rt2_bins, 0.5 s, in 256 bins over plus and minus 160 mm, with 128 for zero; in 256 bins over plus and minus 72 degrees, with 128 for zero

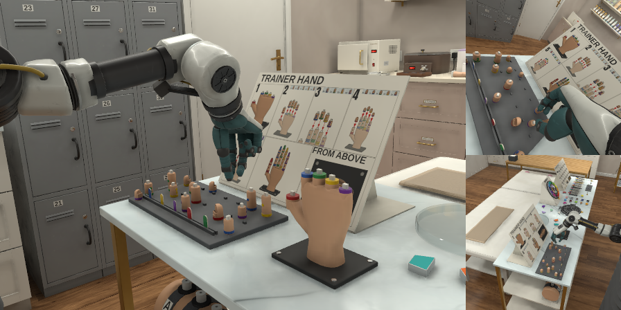R 524 -366 103, 0 1 -100, 86 51 0, 16, tips 15 33 123, 23 64 125, 6 65 124, -10 40 65, -22 39 59. Base. Camera 44 -991 331, 59 77 -24, 78 -62 -5

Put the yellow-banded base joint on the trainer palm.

0 149 112 120 127 129 71 191 128 128 128 128 128 128 128 128 128 128 128 128 128 128 128 128 128 128
